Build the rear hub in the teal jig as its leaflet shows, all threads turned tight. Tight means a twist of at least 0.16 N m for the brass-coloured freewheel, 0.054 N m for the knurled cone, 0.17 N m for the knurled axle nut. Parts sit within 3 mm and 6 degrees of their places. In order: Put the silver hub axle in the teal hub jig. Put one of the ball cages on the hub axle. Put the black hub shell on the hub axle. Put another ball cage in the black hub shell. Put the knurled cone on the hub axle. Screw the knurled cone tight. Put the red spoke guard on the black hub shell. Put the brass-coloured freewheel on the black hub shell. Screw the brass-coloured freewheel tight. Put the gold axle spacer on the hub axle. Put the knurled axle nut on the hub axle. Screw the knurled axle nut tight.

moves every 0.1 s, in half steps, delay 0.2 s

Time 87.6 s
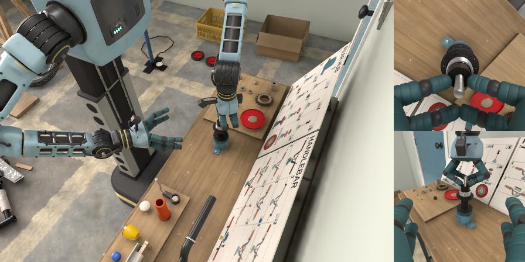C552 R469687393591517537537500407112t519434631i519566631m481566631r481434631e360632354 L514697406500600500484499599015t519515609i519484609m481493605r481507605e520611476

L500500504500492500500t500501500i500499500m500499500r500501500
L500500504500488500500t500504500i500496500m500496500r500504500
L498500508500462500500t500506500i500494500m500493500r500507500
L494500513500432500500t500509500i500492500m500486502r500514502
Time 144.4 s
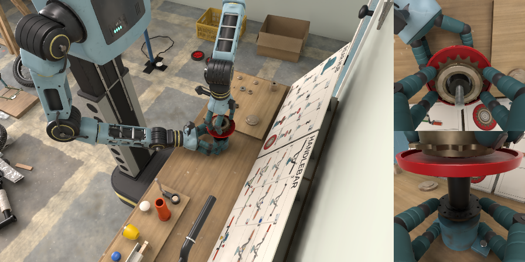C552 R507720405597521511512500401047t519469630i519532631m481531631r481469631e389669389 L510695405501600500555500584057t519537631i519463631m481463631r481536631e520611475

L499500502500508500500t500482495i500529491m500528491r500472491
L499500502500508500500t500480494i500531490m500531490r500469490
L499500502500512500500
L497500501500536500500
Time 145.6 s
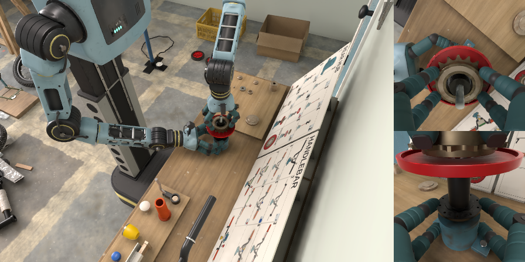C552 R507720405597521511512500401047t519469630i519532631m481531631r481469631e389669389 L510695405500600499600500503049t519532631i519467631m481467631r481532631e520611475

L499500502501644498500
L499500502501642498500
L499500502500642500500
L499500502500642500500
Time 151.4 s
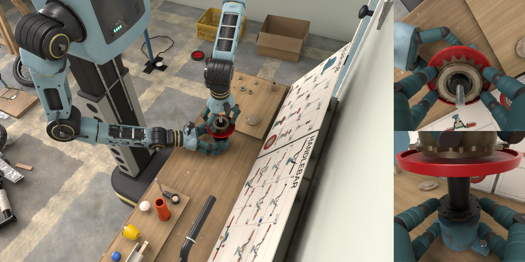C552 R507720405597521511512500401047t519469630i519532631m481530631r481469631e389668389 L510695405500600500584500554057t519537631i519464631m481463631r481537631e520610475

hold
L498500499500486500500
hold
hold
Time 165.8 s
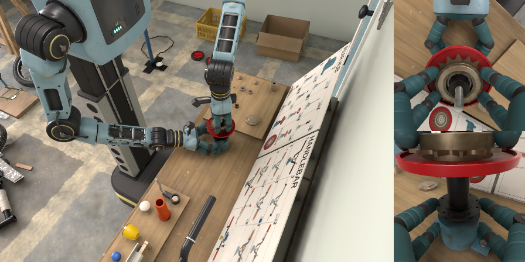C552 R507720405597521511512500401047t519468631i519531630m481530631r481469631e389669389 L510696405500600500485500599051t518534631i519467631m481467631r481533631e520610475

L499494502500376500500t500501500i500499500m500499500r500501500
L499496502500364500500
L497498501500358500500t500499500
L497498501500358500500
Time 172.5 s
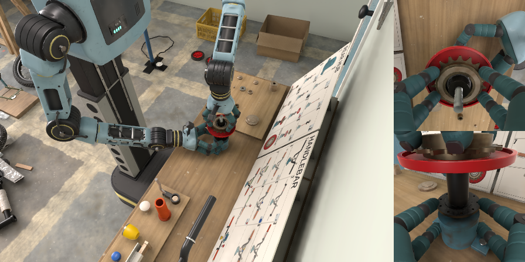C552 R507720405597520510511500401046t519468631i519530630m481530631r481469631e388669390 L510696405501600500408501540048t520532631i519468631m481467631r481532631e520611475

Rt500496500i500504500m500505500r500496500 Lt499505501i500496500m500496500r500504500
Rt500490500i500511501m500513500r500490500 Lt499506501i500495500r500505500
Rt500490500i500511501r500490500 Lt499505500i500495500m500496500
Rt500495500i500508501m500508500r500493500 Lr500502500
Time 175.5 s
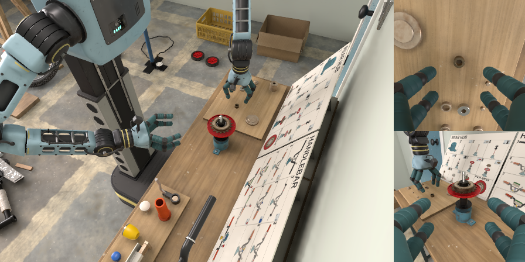C552 R469689394592519534535500406070t519457631i519543631m481543631r481457631e360634356 L530714454500600500409500542057t519537631i519463631m481463631r481537631e525613515

hold
hold
hold
L500504500t500490500i500509500m500509500r500490500
L500512500501500503500t500488500i500512500m500512500r500488500
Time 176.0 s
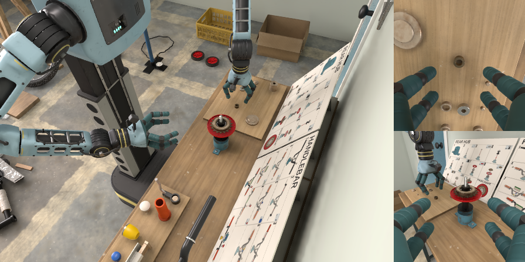C552 R468686394591518536537500407070t519457631i519543631m481543631r481457631e360630354 L530714454501600500409501542057t519537631i519463631m481463631r481537631e525613515

L500520500t500488500i500512500m500512500r500488500
L500524500t500497499i500504499m500504499r500496499
L499526502t500491497i500514496m500514496r500486496
L499526502t500497499i500505499m500505499r500495499
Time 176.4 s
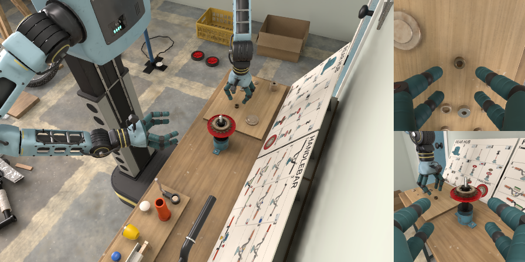C552 R468686394591518536537500407070t519457631i519543631m481543631r481457631e360630354 L530716454499600500409499541037t519526631i519473631m481473631r481527631e525614514

L499524502t500491498i500514496m500514496r500486496
L497520501t500500501i500502501m500502501r500499501
L499518502t500493499i500511497m500511497r500489497
L499514502t500504502i500493503m500493503r500507503
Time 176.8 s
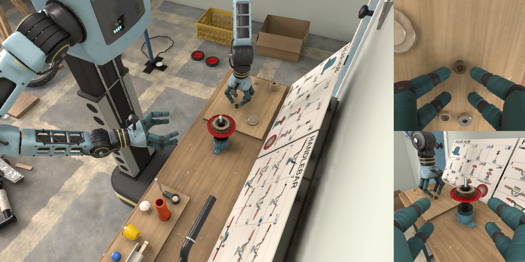C552 R468686394591518536537500407070t519457631i519543631m481543631r481457631e360630354 L530720454499600500409499542021t519520629i519482629m481482629r481518629e525617513

Lm500492502
L499504502i500489503
Li500494501m500495501
Li500498500
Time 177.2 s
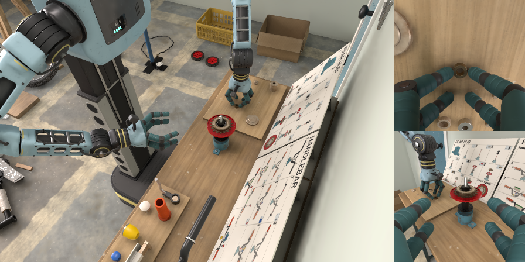C552 R468686394591518536537500407070t519457631i519543631m481543631r481457631e360630354 L530723454499600500409499542021t519520631i519483630m481483630r481517630e525618512

hold
hold
Lt500495500i500510500m500505500r500495500
hold
Lt500495500i500505500m500505500r500495500
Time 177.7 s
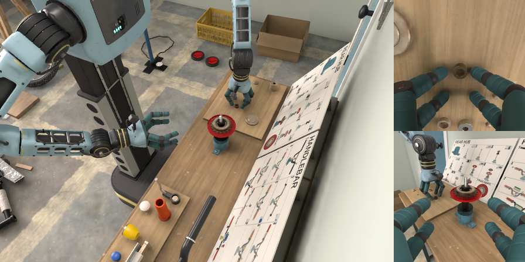C552 R468686394591518536537500407070t519457631i519543631m481543631r481457631e360630354 L530723454499600500409499542027t519521631i519478631m481478631r481521631e525619512

Lt500495500i500504500m500505500r500495500
Lt500499500m500505500r500495500
Lt500499499i500503499m500501499r500498499
Lt500496498i500508497m500505498r500495498
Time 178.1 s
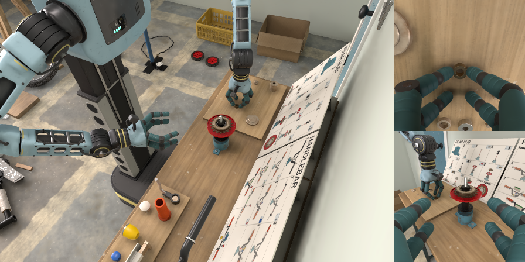C552 R468686394591518536537500407070t519457631i519543631m481543631r481457631e360630354 L530723454499600500409499542014t519516631i519485632m481484631r481515631e525619512

Lt500494498i500509496m500506497r500494497
hold
hold
L497496501
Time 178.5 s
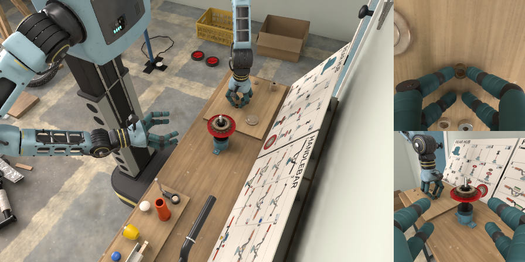C552 R468686394591518536537500407070t519457631i519543631m481543631r481457631e360630354 L530723454499600500409499542013t519515631i519487631m481490629r481510629e525619512

L497490501
L498474496
L495454490
L485430470
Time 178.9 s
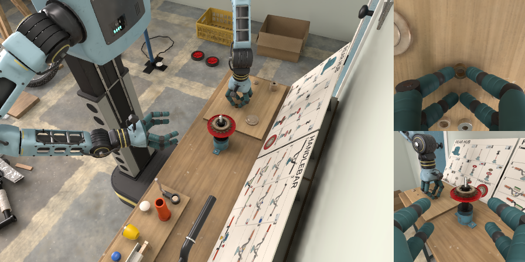C552 R468686394591518536537500407070t519457631i519543631m481543631r481457631e360630354 L530722454499600500409499542012t519515631i519487631m481492628r481508628e525618512

L475408445
L464392420
L457384402e509452442
L451384391e506452429
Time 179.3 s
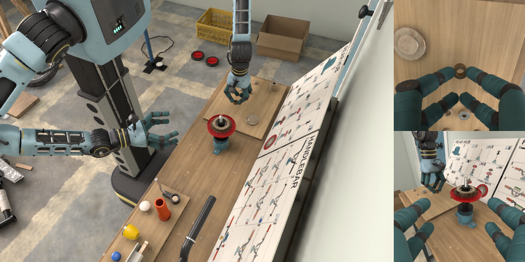C552 R468686394591518536537500407070t519457631i519543631m481543631r481457631e360630354 L528711448500600500409500542012t519515631i519487631m481492628r481508628e525614512

L449384387e500454414
L448392389
L450402393
L455428408
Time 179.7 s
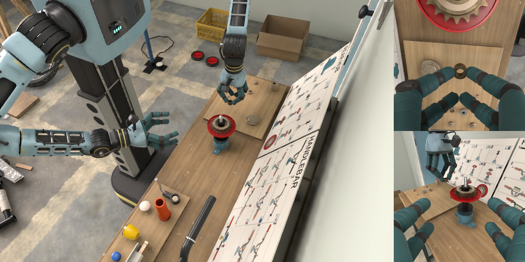C552 R468686393591518536537500407070t519457631i519543631m481543631r481457631e360630354 L520691429500600500409500541012t519515631i519487631m481492628r481508628e527606501

L467464434
L480492460
hold
L496504495
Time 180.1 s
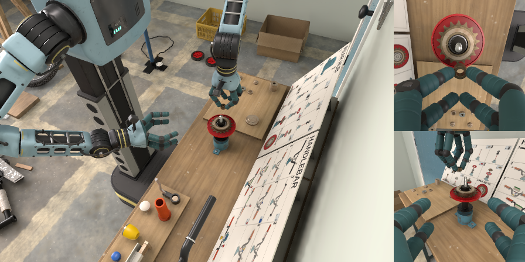C552 R468686393591517536537500407070t519457631i519543631m481543631r481457631e360630354 L514681415499600501409499542012t519515631i519487631m481492628r481508628e525602487

hold
L498500503498500499500
hold
hold
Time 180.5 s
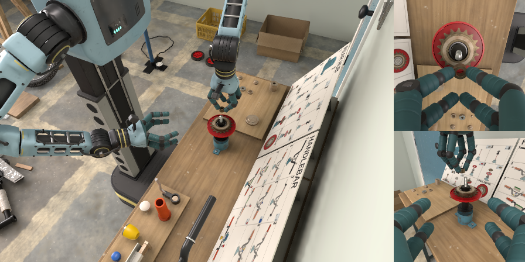C552 R468686394591518536537500407070t519457631i519543631m481543631r481457631e360630354 L513681413499600500409499542012t519515631i519487631m481492628r481508628e524602485

L501500503
L500502500
L499504495
L496506491497500501500
L496506491
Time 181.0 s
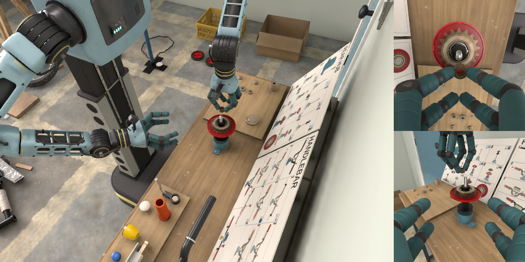C552 R468686393591518536537500407070t519457631i519543631m481543631r481457631e360630354 L513681413500600500409500541012t519515631i519487631m481492628r481508628e524603485

L496506491
L495506492497500501500
L496508495
L497508498
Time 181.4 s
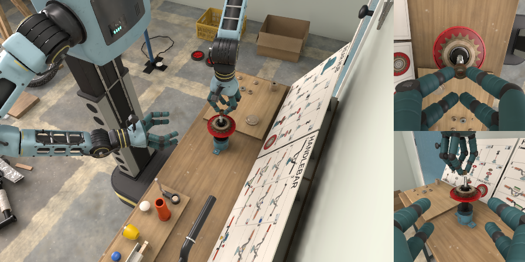C552 R468686393591518536537500407070t519457631i519543631m481543631r481457631e360630354 L513682411499600499409500541012t519515631i519487631m481492628r481508628e524603484

L500508500
L499506502
L499506502
L498506503
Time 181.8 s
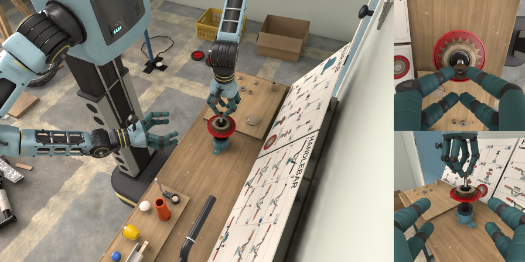C552 R468686393591518536537500407070t519457631i519543631m481543631r481457631e360630354 L512684410499600498409500541012t519515631i519487631m481492628r481508628e523604483

L498508503
L500508504
L501510503
L501510503
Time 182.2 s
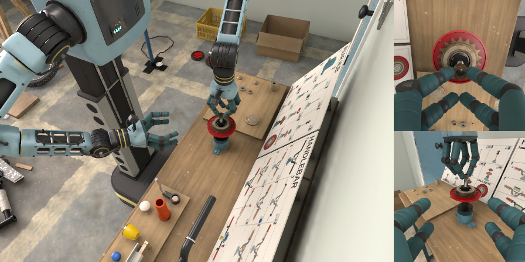C552 R468686393591518536537500407070t519457631i519543631m481543631r481457631e360630354 L512685410499600498409500541012t519515631i519487631m481492628r481508628e523605482

L499512502
L499512502
L499514502
L498514503
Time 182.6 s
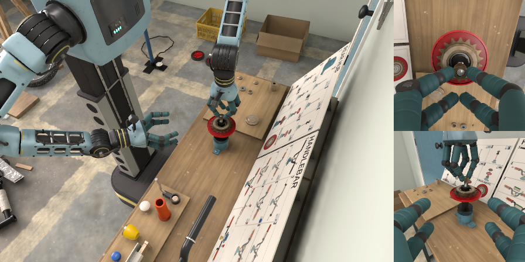C552 R468686393591518536537500407070t519457631i519543631m481543631r481457631e360630354 L512687410499600498409500541012t519515631i519487631m481492628r481508628e523606482

L498514503
L500514504
L501514503
L499512502
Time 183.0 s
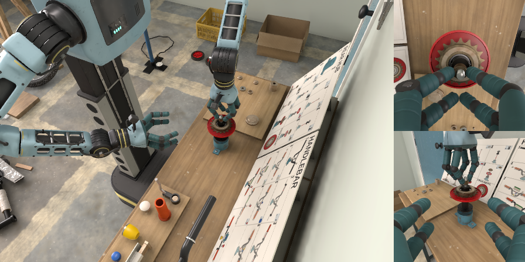C552 R468686393591518536537500407070t519457631i519543631m481543631r481457631e360630354 L512690410499600498409500541012t519515631i519487631m481492628r481508628e523607482

L499512502
L498512503
L501498503
hold
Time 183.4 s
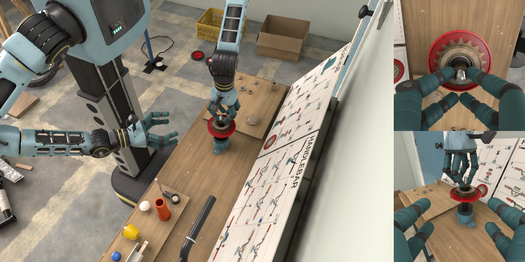C552 R468686393591518536537500407070t519457631i519543631m481543631r481457631e360630354 L512692410499600498409500541012t519515631i519487631m481492628r481508628e523609481

L501496503
hold
L498498503
hold
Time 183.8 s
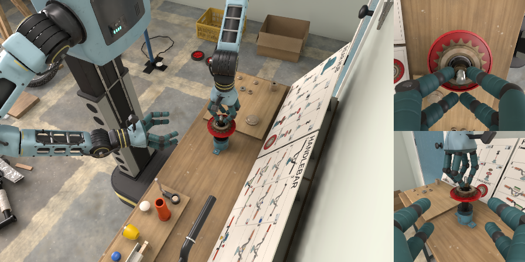C552 R468686393591518536537500407070t519457631i519543631m481543631r481457631e360630354 L512692410499600498409500541012t519515631i519487630m481492628r481508628e523609481

Li500507498
Lt500502501i500499501m500492503r500508503
Lt500517504i500481505m500475507r500526507
Lt500538503i500464504m500456506r500546505
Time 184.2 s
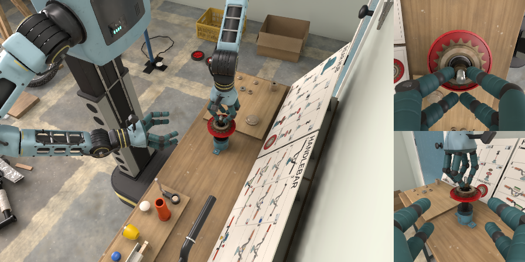C552 R468686393591518536537500407070t519457631i519543631m481543631r481457631e360630354 L512692410499600498409500541012t519515631i519487631m481492628r481508628e523609481

Lt500538501i500454500m500454502r500547501
Lt500530497m500466497r500533497
Lt500518496i500477495m500479495r500520496
hold
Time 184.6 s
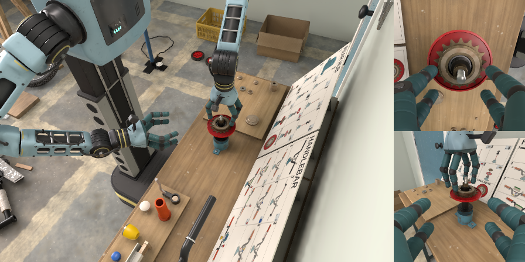C552 R468686393591518536537500407070t519457631i519543631m481543631r481457631e360630354 L512692410499600498409500541075t519548635i519457636m481455636r481546635e523609481

hold
L498482503t500496499i500504499m500505499r500496499
L500464507t500488500i500512500m500512500r500489500
L509458528500496500500t500488500i500512500m500512500
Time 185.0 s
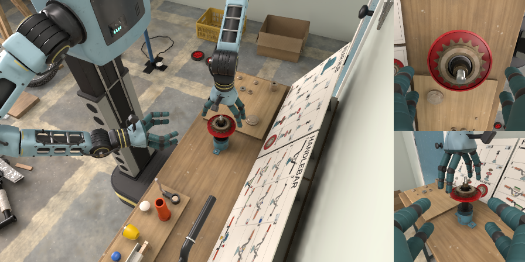C552 R468686393591518536537500407070t519457631i519543631m481543631r481457631e360630354 L512692410499600498409500541112t519565631i519435631m481435631r481565632e523609481

L518466555500492500500t500488500i500511500m500512500r500489500
L531492589500484500500t500489499i500511499m500511499r500490499
L540516615500476500500t500489494i500511496m500512494r500490499
L544538632502470501500t500487487i500512490m500512488r500490492
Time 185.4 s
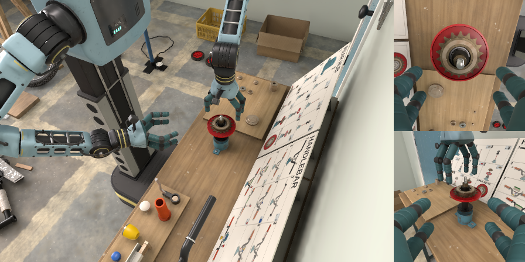C552 R467686393591517536537500407070t519457631i519543631m481543631r481457631e360630354 L513686413499600498408500540089t519552631i519447631m481448631r481554632e524605486

L546546637502464501500t500484483i500517483m500517483r500487486
L544552636502462501500t500487486i500515484m500514485r500484483
L542556635503460499500t500491491i500511488m500511489r500487486e490510606
L541558634503460499500t500497497i500504495m500504496r500490490
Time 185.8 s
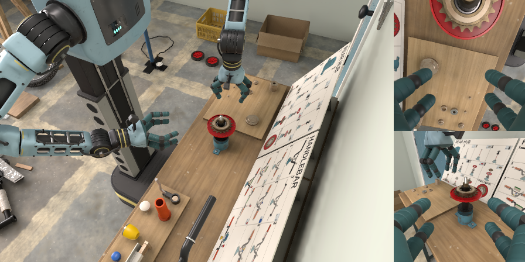C552 R468686394591518537537500407070t519457631i519543631m481543631r481457631e360630354 L521690433500600498403500525056t518534619i519463623m481464621r481540625e527605505

L542560632503460499500t500498498i500502497m500502497r500497496
L543562631502462501500i500502497m500501498r500498497
L540566627502464501500i500502499m500502499r500499500
L538568616503470499500t500497498i500505498m500505498r500495498
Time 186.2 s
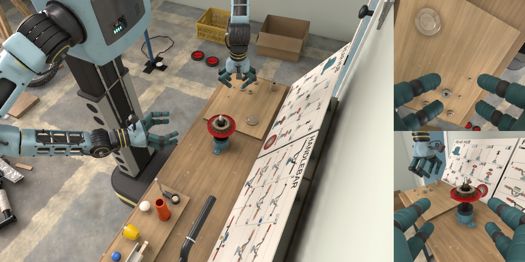C552 R468686394591518536537500407070t519457631i519543631m481543631r481457631e360630354 L528700455500600498400500502037t519526611i519473612m481474612r481526611e524607523

L532568598503476499500t500499499i500502499m500501499r500498499
L521560566t500501500i500500499m500499499r500500499
L512550535i500498500m500498500
L503532514
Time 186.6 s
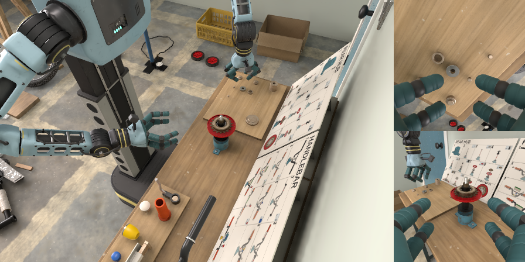C552 R468686394591518536537500407070t519457631i519543631m481543631r481457631e360630354 L534711475500600499401499484031t519524609i519476610m481477609r481524610e519611535

L501516503r500501500
hold
hold
hold
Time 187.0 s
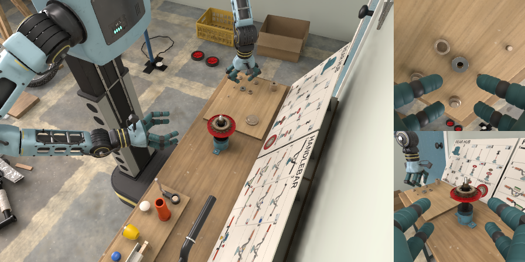C552 R468686394591518536537500407070t519457631i519543631m481543631r481457631e360630354 L536718479500600500402499481034t519525610i519475610m481475609r481525610e519613535

L497520501
L497540501
L497552501501498498500
L497548498e501534479
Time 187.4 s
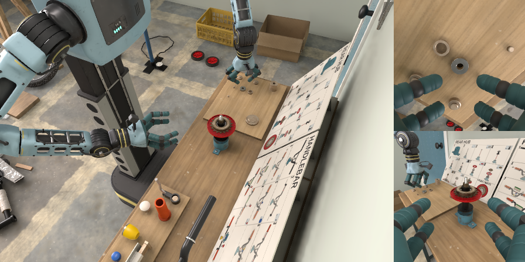C552 R468686394591518536537500407070t519457631i519543631m481543631r481457631e360630354 L536720479500600500402500481034t519525610i519475610m481475609r481525610e519614534

L497532501e499522490
hold
hold
hold
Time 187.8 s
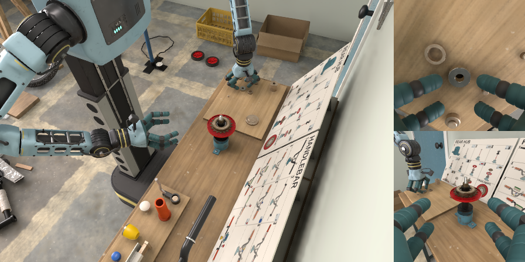C552 R468686394591518536537500407070t519457631i519543631m481543631r481457631e360630354 L536727479500600500402500480034t519525610i519475610m481475609r481525610e519618531

hold
Lt500495499i500505499m500506499r500495499
Lt500489499i500511499m500512499r500489499
Lt500488500i500512500m500512500r500489500
Lt500499499i500502499m500501499r500498499
